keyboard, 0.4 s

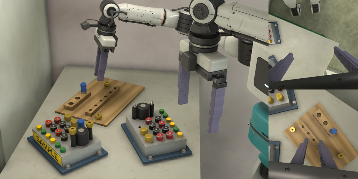R -125 755 1516, -16 98 -6, -29 1 96, 34. L 155 550 909, 0 100 0, 40 0 -91, 128. Base. Camera 894, 0 47 88, 100 -1 0

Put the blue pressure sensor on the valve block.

R> a53 f22 w52 k1 e1 j3
